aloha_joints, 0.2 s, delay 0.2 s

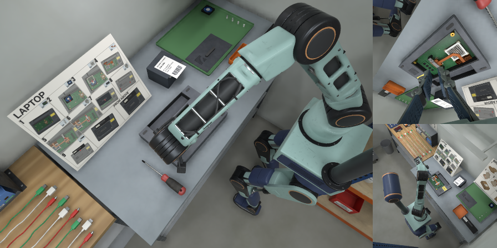R joints -35 37 30 92 -42 81 -72, 389 309 142, 21 -47 -86, 52 80 -30, 17. Torso joints 355. Base. Camera 179 574 884, 27 -36 -89, -79 -61 0
[-0.605, 0.646, 0.521, 1.610, -0.731, 1.406, -1.249, 0.13, 0.355, 0.000, 0.000, 0.000]

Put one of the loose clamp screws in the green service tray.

[-0.455, 0.500, 0.442, 1.726, -0.468, 1.197, -0.768, 0.13, 0.355, 0.000, 0.000, 0.000]
